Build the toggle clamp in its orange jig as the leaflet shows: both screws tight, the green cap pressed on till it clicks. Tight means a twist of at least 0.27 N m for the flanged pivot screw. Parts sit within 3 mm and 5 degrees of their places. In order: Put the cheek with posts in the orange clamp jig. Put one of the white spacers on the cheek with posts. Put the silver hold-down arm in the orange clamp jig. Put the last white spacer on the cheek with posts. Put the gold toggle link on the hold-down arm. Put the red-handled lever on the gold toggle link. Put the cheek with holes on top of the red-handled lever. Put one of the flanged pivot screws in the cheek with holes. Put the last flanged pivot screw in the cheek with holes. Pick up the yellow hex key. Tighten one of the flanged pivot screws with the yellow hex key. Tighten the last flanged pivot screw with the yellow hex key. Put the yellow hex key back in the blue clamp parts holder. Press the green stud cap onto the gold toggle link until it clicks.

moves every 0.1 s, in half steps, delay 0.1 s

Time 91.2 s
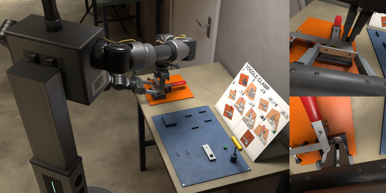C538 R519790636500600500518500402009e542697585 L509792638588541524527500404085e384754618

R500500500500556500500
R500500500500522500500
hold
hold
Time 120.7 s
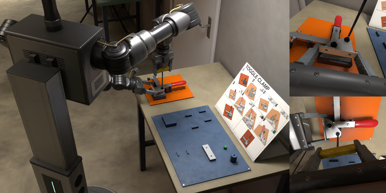C538 R519764635500600500585500553079e542660589 L509792638588541524527500404085e384754618

R500500500498390498500
R500498500498390500500e500500500
R500498502500400500500
R500500500500436500500
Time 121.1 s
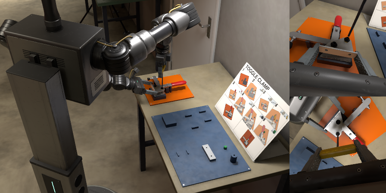C538 R519764635500600500522500598079e542660589 L509792638588541524527500404085e384754618

R498500500500474500500
R498498500
hold
R500500500
R498504502
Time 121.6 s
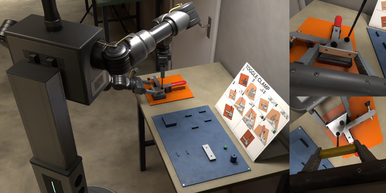C538 R519764635500600500502500600079e542659589 L509792638588541524527500404085e384754618

R498508502
R498508500
R500508500
R500506500500504500500
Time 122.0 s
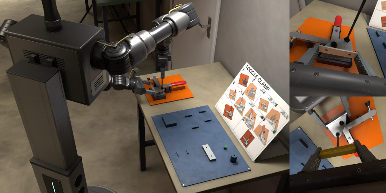C538 R519765635500600500502500600079e541660590 L509792638588541524527500404085e384754618

R498502500500516500500
R498500500500554500500
R498500500500590500500
R498500500502608500500
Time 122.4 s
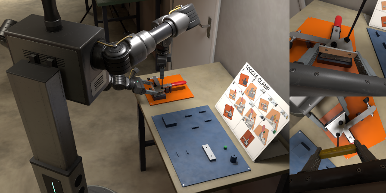C538 R519766635500600500519500598079e542662590 L509792638588541524527500404085e384754618

R500500500502608500500
R500500500502610502500
R500500500500610502500
R498500502500610500500
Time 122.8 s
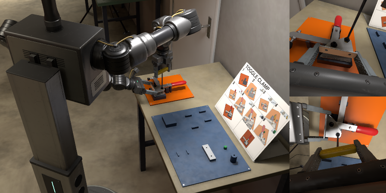C538 R519766635500600500583500555079e544667588 L509792638588541524527500404085e384754618

R498500502500608500500e502514498
R498500500500612500500
R498500500502612500500
R500500500502610500500
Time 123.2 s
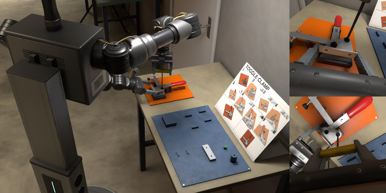C538 R519766635500600500598500478079e545670587 L509792638588541524526500404085e384753618

R500500502500608500500e498500502
R500500502500610500500
R500500502500612500500e500500502
R500500500500610500500e500494502
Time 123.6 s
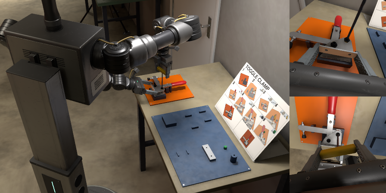C538 R519766636500600500551500414079e545672587 L509792638588541524527500404085e384753618

R500500500500610500500
R500500500500610500500e498498502 Le500500500
R500500500500612500500e500496502
R500500500500610500500
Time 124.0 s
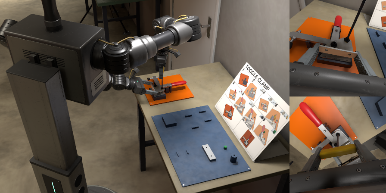C538 R519766636500600500473500404079e545672587 L509792638588541524527500404085e384754618

R500500500500610500500e498498502 Le498500500
R500500500500610500500
R500500500500612500500e500504500
R500500500500610500500e500498502
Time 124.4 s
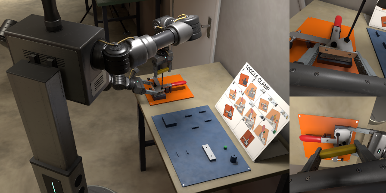C538 R519766636500600500412500453079e545672587 L509792638588541524527500404085e384754618

R500500500500610500500e500498502
R500500500500610500500
R500500500500604500500e502514494
R500500500502566500500
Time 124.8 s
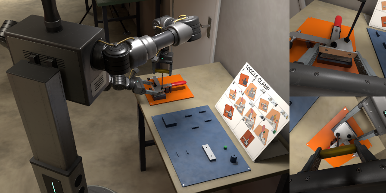C538 R519766636501600500405501531079e545673587 L509792638588541525527500404085e384755618

R500500500502526500500
hold
hold
hold
